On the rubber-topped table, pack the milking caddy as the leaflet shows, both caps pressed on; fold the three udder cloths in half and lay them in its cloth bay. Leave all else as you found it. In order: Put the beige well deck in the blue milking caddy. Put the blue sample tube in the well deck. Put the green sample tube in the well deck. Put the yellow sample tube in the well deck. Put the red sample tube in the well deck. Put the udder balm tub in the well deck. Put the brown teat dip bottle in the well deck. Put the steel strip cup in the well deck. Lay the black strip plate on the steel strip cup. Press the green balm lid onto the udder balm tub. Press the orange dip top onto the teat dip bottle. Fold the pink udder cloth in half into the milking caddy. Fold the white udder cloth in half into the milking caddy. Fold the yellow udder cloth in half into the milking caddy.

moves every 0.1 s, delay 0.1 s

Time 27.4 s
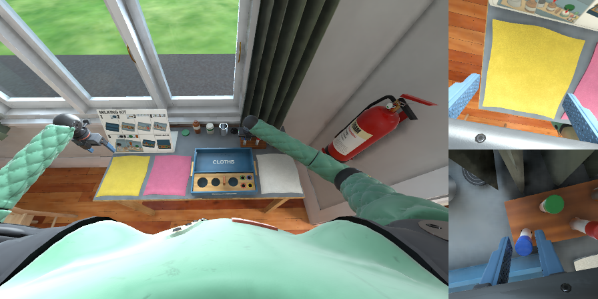C557 R536705404500597525600500501031e630646305 L334677362500600500600500500110e322617235 E500557

hold
R501499499500500500494
hold
R501499499500500500494
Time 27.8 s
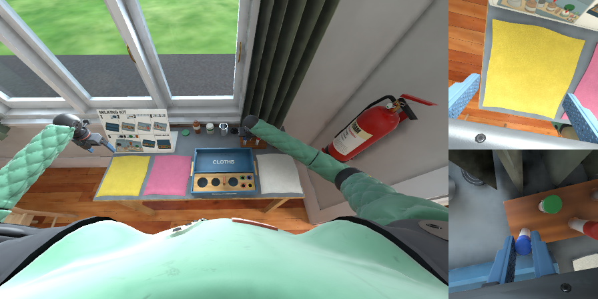C557 R536705404500597525600500501020e630646305 L334677362500600500600500500110e322617235 E500557

hold
R501499499500500500494
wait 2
R501491499
R501483499
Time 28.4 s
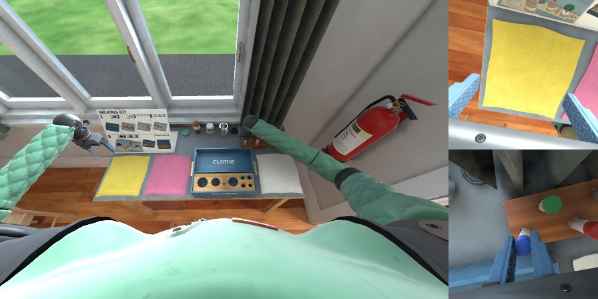C557 R536705404500597525600500501019e630646305 L334677362500600500600500500110e322617235 E500557

R501477499
R500476498
R501474498
R501475496
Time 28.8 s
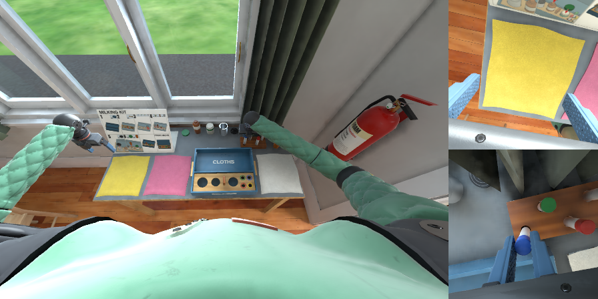C557 R536695404500597525600500501019e631644306 L334677362500600500600500500110e322617235 E500557

R501476486e506494502
R502479474e511495495
R503487463e513499487
R502495455e513503481
